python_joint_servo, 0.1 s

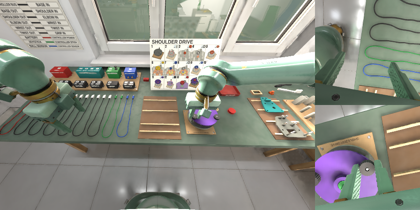R joints 118 41 -112 117 -113 88 -130, 470 -166 102, -1 0 -100, 4 100 0, 25. L joints 111 72 -88 131 -123 115 106, 410 298 172, 0 0 -100, 100 -9 0, 77. Torso joints 190. Base. Head 0 51. Camera 212 0 496, 63 0 -78, 0 -100 0
right.servo_j([2.060, 0.708, -1.952, 2.041, -1.973, 1.533, -2.262])
right.gripper.move(0.025)
left.servo_j([1.936, 1.262, -1.545, 2.295, -2.141, 2.009, 1.851])
left.gripper.move(0.077)
torso.move(0.190)
base.move(0.000, 0.000, 0.000)
head.move(0.000, 0.891)

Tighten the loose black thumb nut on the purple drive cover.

right.servo_j([2.021, 0.714, -1.907, 2.038, -2.009, 1.582, -1.833])
right.gripper.move(0.000)
